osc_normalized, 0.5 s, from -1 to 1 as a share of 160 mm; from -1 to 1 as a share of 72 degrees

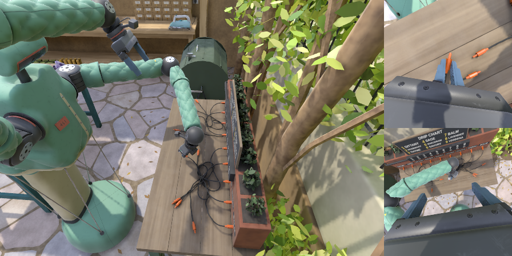R 554 34 1381, 50 0 -87, 1 -100 0, 110. L 708 39 852, -27 21 -94, 62 78 0, 13. Base. Camera 817 -718 1761, -7 73 -68, 100 8 -1

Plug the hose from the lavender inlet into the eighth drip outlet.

[0.003, 0.001, -0.001, 0.000, 0.000, 0.000, -1.00, 0.178, -0.112, 0.166, 0.004, 0.002, 0.506, 1.00, 0.000, 0.000, 0.000]
